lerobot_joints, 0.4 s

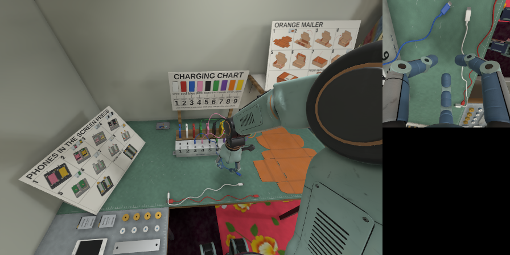R joints -1 11 124 -3 37 -149, 359 -5 114, -3 -3 -100, -88 47 1, 33, tips 0 -24 147, 21 12 147, -21 12 147. Torso joints 244. Base. Camera 55 200 695, 70 -8 -71, -12 -99 0
{"j1.pos": -0.6, "j2.pos": 11.3, "j3.pos": 123.9, "j4.pos": -3.3, "j5.pos": 37.3, "j6.pos": -148.6, "grip.pos": 23, "thumb_x.pos": 0.0, "thumb_y.pos": -24.3, "thumb_z.pos": 146.9, "index_x.pos": 21.2, "index_y.pos": 12.5, "index_z.pos": 146.7, "middle_x.pos": -21.0, "middle_y.pos": 11.9, "middle_z.pos": 146.6, "t1.pos": 244.4, "forward.pos": 0.0, "left.pos": 0.0, "turn_left.pos": 0.0}

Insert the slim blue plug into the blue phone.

{"j1.pos": 4.1, "j2.pos": 12.8, "j3.pos": 126.5, "j4.pos": -2.9, "j5.pos": 33.2, "j6.pos": -162.9, "grip.pos": 23, "thumb_x.pos": 0.0, "thumb_y.pos": -24.2, "thumb_z.pos": 146.9, "index_x.pos": 21.2, "index_y.pos": 12.4, "index_z.pos": 146.7, "middle_x.pos": -21.0, "middle_y.pos": 11.9, "middle_z.pos": 146.4, "t1.pos": 244.5, "forward.pos": 0.0, "left.pos": 0.2, "turn_left.pos": 0.0}
